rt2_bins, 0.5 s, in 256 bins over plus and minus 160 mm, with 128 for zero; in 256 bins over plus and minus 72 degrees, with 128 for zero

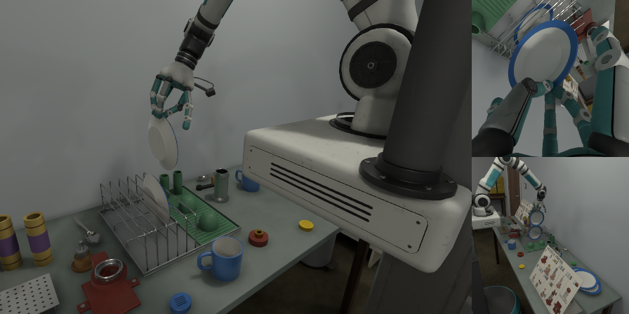R 571 150 366, -1 50 -87, -1 87 50, 0, tips 0 -6 145, 89 -29 145, 6 6 146, -6 7 146, -90 -29 145. Base. Camera -138 500 552, 69 -62 -37, -65 -76 6

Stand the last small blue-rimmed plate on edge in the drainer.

0 125 126 107 135 127 126 237 128 128 128 128 128 128 128 128 128 128 128 128 128 128 128 128 128 128
